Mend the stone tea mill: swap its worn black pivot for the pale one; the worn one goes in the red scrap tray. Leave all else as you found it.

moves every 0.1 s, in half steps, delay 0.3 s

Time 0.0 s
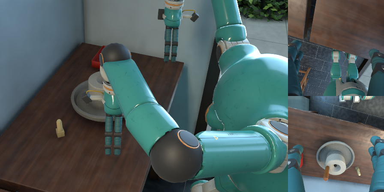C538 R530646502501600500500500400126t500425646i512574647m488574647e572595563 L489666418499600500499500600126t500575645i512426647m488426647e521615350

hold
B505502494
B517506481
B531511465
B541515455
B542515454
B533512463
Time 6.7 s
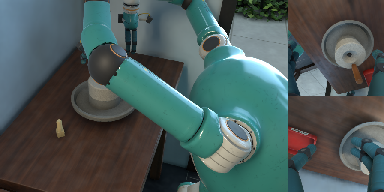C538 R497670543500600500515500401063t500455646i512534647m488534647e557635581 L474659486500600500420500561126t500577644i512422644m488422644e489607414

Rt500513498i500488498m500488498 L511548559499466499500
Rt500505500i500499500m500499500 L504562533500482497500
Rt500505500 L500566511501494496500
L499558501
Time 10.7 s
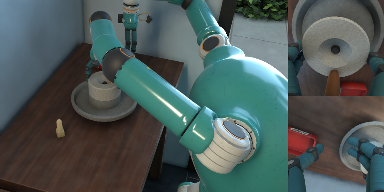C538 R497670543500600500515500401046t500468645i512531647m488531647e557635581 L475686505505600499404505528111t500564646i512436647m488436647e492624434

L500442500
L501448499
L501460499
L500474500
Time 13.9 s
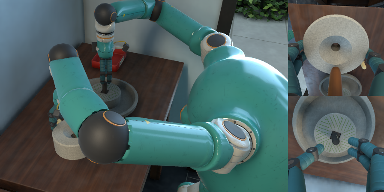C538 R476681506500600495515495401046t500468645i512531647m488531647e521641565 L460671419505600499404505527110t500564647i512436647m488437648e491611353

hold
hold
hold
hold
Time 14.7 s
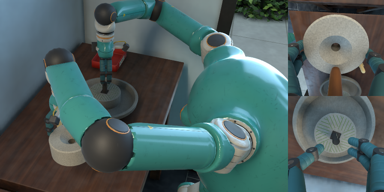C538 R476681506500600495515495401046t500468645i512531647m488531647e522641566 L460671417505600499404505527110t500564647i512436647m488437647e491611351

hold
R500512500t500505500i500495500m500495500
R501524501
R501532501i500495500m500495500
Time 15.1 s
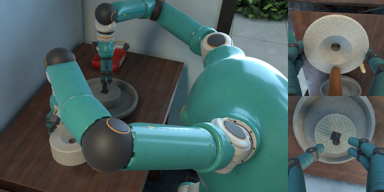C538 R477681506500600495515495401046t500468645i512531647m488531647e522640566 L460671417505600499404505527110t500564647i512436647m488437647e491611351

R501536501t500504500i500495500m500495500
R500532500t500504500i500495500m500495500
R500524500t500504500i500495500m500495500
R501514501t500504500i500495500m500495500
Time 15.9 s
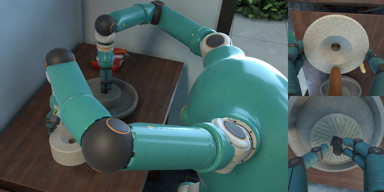C538 R476691506501600496515496401024t500478645i512519647m488519647e522645567 L460671417505600499404505527110t500564647i512436647m488437647e491611351

Rt500504500i500495500m500495500
Rt500504500i500495500m500495500
Rt500504500i500495500m500499500
Rt500504500i500495500
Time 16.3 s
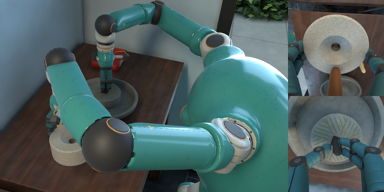C538 R476691506500600495515495401014t500483645i512514647m488514647e522645567 L460671417505600499404505527110t500564647i512436647m488437647e491611351

Rt500506498i500495498m500494498
Rt500511495i500492496m500488496
Rt500512494i500491495m500487495
Rt500513494i500490496m500487495
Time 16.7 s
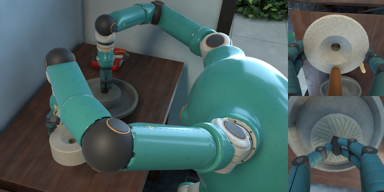C538 R476691506500600495515495401010t500486646i512511647m488514647e522645567 L460671417505600499404505527110t500564647i512436647m488437647e491611351

hold
R503496500
R503484500
R500468500
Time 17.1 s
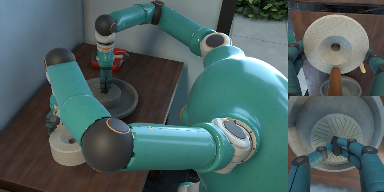C538 R476691506500600495515495401007t500487645i512510646m488512647e522645567 L460671417505600499404505527110t500564647i512436647m488437647e491611351

R501454501
R501450510
R497464545500496500500
R494486582500494500500
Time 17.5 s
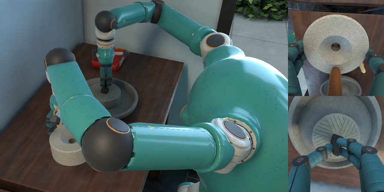C538 R476685506500600495515495401007t500487645i512510646m488512647e522643566 L460671417505600499404505527110t500564647i512436647m488437647e491611351

R494500602501494499500
R494504607503492500500
R493506609501492501500
R492506607500492500500
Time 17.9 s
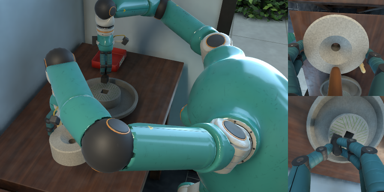C538 R475681521501600495518495402007t500487645i512510646m488512647e530640571 L460671417505600499404505527110t500564647i512436647m488437647e491611351

R493506609500492500500
R493508609501494501500
R494508607503494500500
R494506607503492500500t500513494i500490496m500487495
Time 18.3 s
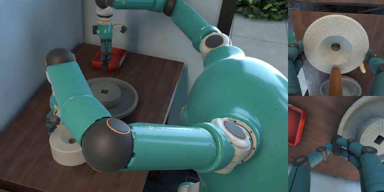C538 R473682545501600495524495403007t500487645i512510646m488512647e540639577 L460671417505600499404505527110t500564647i512436647m488437647e491611351

R492508607501492501500
R493514603501494501500e503500500
R496542581503494500500t500515493i500489495m500486494e501506501
R497566551t500517492i500487494m500484493
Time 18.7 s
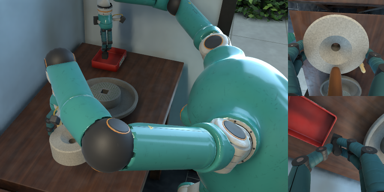C538 R471684571502600495530495405007t500487645i512509646m488512647e544639578 L460671417505600499404505527110t500564647i512436647m488437647e491611351

R499568524t500518492
R501556507t500515493i500489495m500486494
R501540499t500513494i500490496m500487495
R501526499t500512495i500491496m500488495
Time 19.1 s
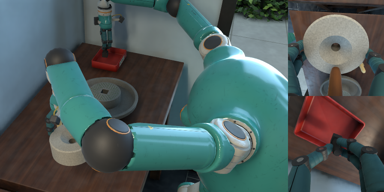C538 R470696581502600496532495405006t500487645i512509646m488512647e544642579 L460671417505600499404505527110t500564647i512436647m488437647e491611351

R501514501
hold
Rt500514494i500490496m500486495
Rt500516493i500488495m500485494
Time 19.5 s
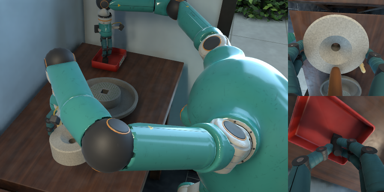C538 R471702581502600496532496405007t500487645i512509646m488512647e544644579 L460671417505600499404505527110t500564647i512436647m488437647e491611351

Rt500513494i500490496m500488495
Rt500504499i500497499m500496499
Rt500499500i500501500m500501500
Rt500498500i500502500m500502500
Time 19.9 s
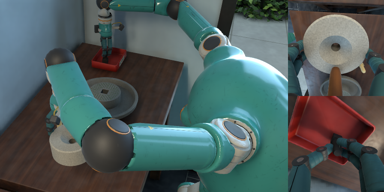C538 R470702581501600496532496405007t500487645i512509646m488512647e544644579 L460671417505600499404505527110t500564647i512436647m488437647e491611351

Rt500497500i500503500m500503500
Rt500496500i500504500m500504500
Rt500491500i500511500m500509499
R501498499t500493500m500507499
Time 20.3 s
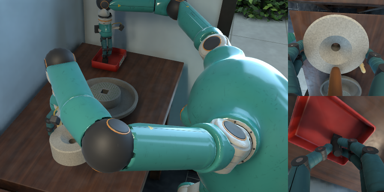C538 R470702581502600496532496405012t500484645i512512646m488514647e544644579 L460671417505600499404505527110t500564647i512436647m488437647e491611351

Rt500496500i500507500m500505500
hold
hold
hold
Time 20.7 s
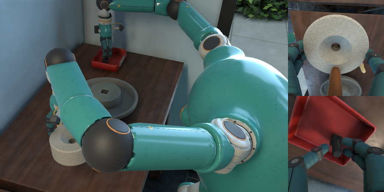C538 R470702581502600496532496405028t500477645i512521646m488522646e544644579 L460671417505600499404505527110t500564647i512436647m488437647e491611351

R501480501t500491500i500509500m500509500
R501460499
R497440486
R493434467
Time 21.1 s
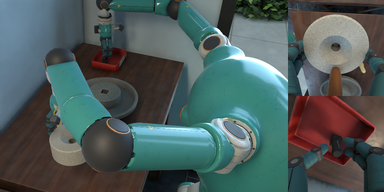C538 R470701581502600496532496405032t500475645i512524646m488524647e544644579 L460671417505600499404505527110t500564647i512436647m488437647e491611351

R486452438m500501500
R479478411
R476488397
R476490397499500501500
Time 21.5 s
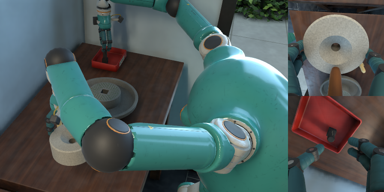C538 R469689574501600496532496405046t500468645i512531646m488531647e542641578 L460671417505600499404505527110t500564647i512436647m488437647e491611351

R476490397
R476490397
R476492397e449502469
R477494398e448500465
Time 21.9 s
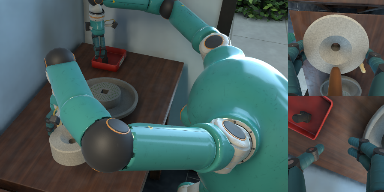C538 R463686551501600496532496405046t500468645i512531646m488531647e533643574 L460671417505600498404505527110t500564647i512436647m488437647e491611351

R477494398497500500500
R476496397
R477498398
R477498398
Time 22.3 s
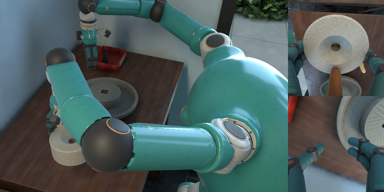C538 R458685529501600496532496405046t500468645i512531646m488531647e521643566 L460671417505600499404505527110t500564647i512436647m488437647e491611351

R476498400
R476500397
R476502397500496500500
R477504398500494500500
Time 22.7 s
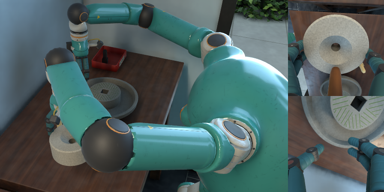C538 R452685506501600496532496405046t500468645i512531646m488531647e509644553 L460671417505600498404505527110t500564647i512436647m488437647e491611351

R476510400499490501500
R477514401499486501500
R477516404499482501500
R480518412499482501500
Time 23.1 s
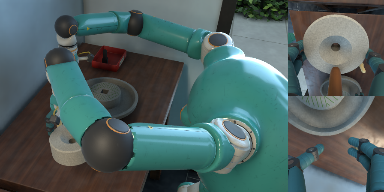C538 R447686484502600496536496407046t500468645i512531646m488531647e499645536 L460671417505600498404505527110t500564647i512436647m488437647e491611351

R487518439501486501500
R493520467501492501500
R497512486
hold
